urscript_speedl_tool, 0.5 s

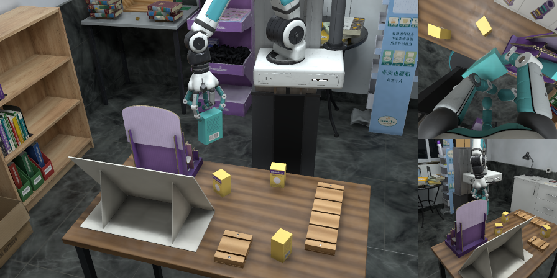R -54 768 1364, 9 98 -16, -63 18 76, 31, tips 0 17 125, 45 -13 148, 16 22 108, -16 21 108, -45 -12 148. Base. Camera 1035, -3 54 84, 100 6 0

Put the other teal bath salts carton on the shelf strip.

speedl(in_tool([0.048, 0.144, -0.068, -0.01, 0.21, 1.18]), a=5)
rq_move(205)
set_thumb([0.000, 0.000, 0.000])
set_index([0.000, 0.000, 0.000])
set_middle([0.000, 0.000, 0.000])
set_ring([0.000, 0.000, 0.000])
set_little([0.000, 0.000, 0.000])
set_base([0.000, 0.000, 0.000])
